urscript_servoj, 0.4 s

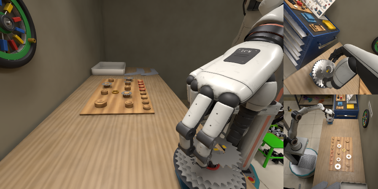R joints -61 29 82 -45 48 42, 464 613 137, 1 1 -100, 90 44 2, 81, tips 21 16 177, 34 118 178, 9 118 178, -14 60 81, -31 59 73. Torso joints 476. Base. Camera 611 808 319, 1 -92 -39, -100 -3 3
servoj([-1.0723, 0.5092, 1.4250, -0.7868, 0.8410, 0.7338])
rq_move(104)
set_thumb([0.021, 0.016, 0.177])
set_index([0.034, 0.118, 0.178])
set_middle([0.009, 0.118, 0.178])
set_ring([-0.014, 0.060, 0.081])
set_little([-0.031, 0.059, 0.073])
set_torso([0.476])
set_base([0.000, 0.000, 0.0000])

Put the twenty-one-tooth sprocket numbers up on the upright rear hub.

servoj([-1.0690, 0.5108, 1.4268, -0.7854, 0.8358, 0.7342])
rq_move(131)
set_thumb([0.022, 0.023, 0.176])
set_index([0.033, 0.115, 0.178])
set_middle([0.009, 0.115, 0.177])
set_ring([-0.015, 0.060, 0.081])
set_little([-0.030, 0.059, 0.073])
set_base([0.000, 0.000, -0.0001])
